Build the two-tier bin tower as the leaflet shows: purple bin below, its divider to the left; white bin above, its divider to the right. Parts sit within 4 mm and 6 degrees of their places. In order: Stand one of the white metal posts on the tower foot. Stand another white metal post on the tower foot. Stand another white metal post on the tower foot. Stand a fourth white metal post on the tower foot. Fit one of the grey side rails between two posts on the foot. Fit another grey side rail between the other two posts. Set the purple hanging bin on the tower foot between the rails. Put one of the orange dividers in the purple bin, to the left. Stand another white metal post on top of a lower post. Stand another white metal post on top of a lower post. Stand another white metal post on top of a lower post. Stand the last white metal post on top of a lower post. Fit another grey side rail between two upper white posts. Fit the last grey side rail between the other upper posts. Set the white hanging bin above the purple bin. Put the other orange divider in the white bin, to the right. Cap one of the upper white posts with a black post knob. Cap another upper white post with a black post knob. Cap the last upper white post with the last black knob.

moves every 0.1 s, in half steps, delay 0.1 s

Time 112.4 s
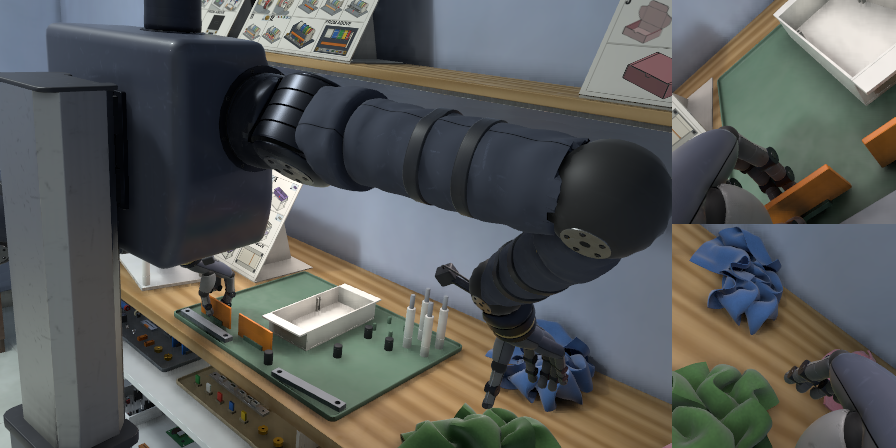C518 R578627453500600500578500563096t515488623i521606624m504606625r487607622l472604602e560532372 L449656560500600500431500428012t515467625i523440626m506439625r490460567l479461560e365601500

Lt500495500i500505500m500505500
Lt500495500i500505500
Lt500495500i500506500m500505500
Li500503500m500505500
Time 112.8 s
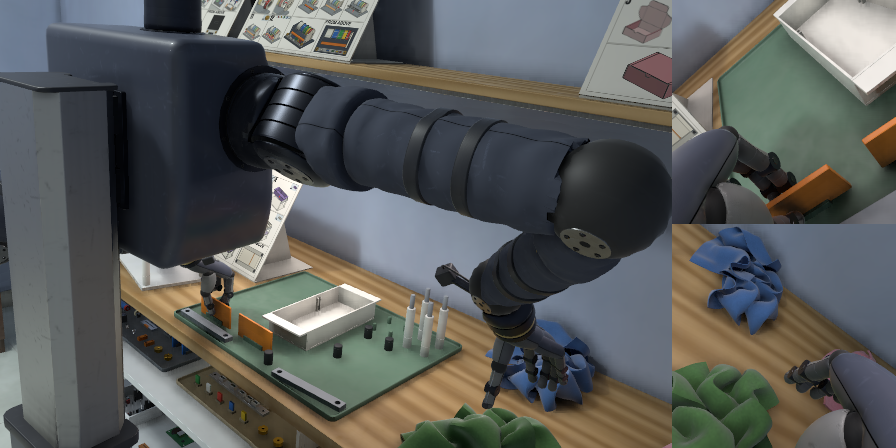C518 R578627453500600500578500563096t515488623i521606624m504606625r487607622l472604602e560532372 L449656560500600500431500428003t515463625i524445626m506444625r490460567l479461560e365601500

Lt500500499i500501499m500505500
Lt500493498i499504498m500501499r500500499l500500499
Lt501487496i499506498m500502498r500500497l500500497
Lt502482494i498508497m500504496l501500497
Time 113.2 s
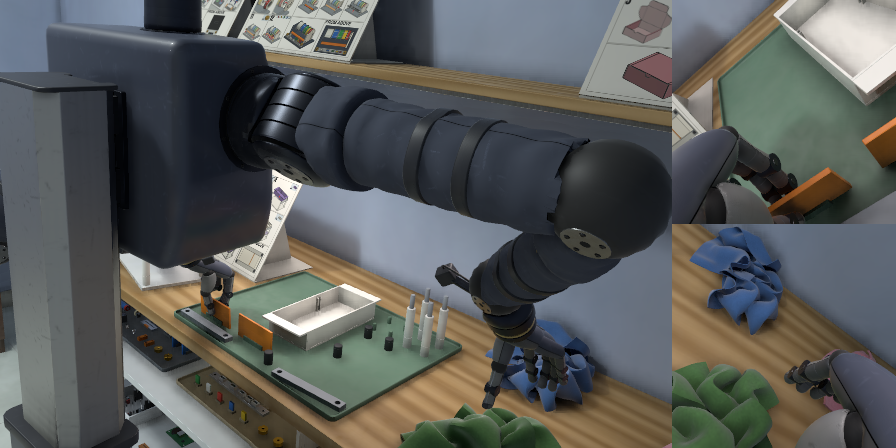C518 R579627453500600500578500563096t515488623i521606624m504606625r487607622l472604602e560532372 L449656560500600500431500428001t515462625i524446626m506446625r490460566l479461559e365601500

Lm500506496r500500497
Li497509497m499507497r500500497l501499497
L500490500t501485495i498509497m499507497
L500466500500498498500r500500497
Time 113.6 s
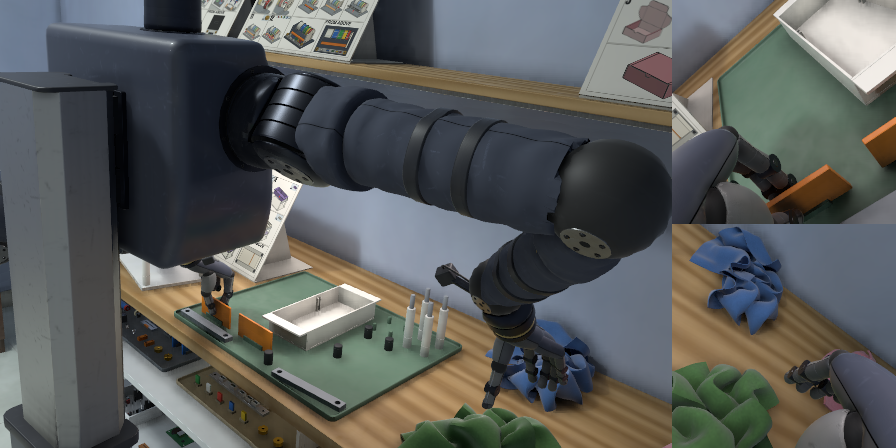C518 R578627453500600500578500563096t515488623i521606624m504606625r487607622l472604602e560532372 L449656560500600500431500428000t515461624i524446626m506446625r490460562l479460555e365600500

L498438502500492500500r500500497l500500498
L498414504500480500500
L492404512500470500500r500499497l500500498
L482406526500466500500
